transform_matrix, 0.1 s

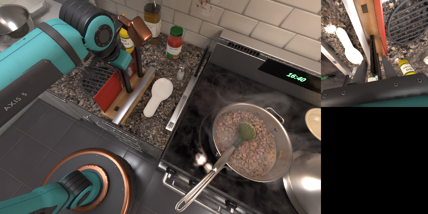R 557 -71 1085, 30 0 -95, 0 100 0, 38. Camera 297 -329 1512, 40 15 -90, 45 -89 5
matrix: -0.954 0.004 0.299 0.557 0.004 1.000 0.000 -0.071 -0.299 0.001 -0.954 1.085; gripper: 0.038

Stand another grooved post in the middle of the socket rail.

matrix: -0.956 0.004 0.293 0.557 0.002 1.000 -0.006 -0.071 -0.293 -0.006 -0.956 1.085; gripper: 0.000
